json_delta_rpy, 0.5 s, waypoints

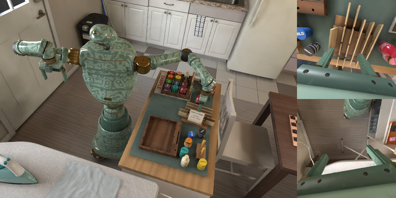R 330 -245 337, 0 0 -100, 0 100 0, 110. L 212 666 135, 7 -1 -100, -96 26 -7, 69. Base. Camera 1227 353 1149, -71 -3 -70, -11 99 6

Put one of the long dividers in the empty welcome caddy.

{"right": {"position": {"x": 0.7, "y": 0.0, "z": -0.4}}, "left": {"position": {"x": -11.2, "y": -37.5, "z": 24.3}, "rotation": {"roll": 0.3, "pitch": 2.0, "yaw": 0.0}, "grip": 0.14}, "base": {"forward": -0.1, "left": -0.2, "turn_left": 0.0}}
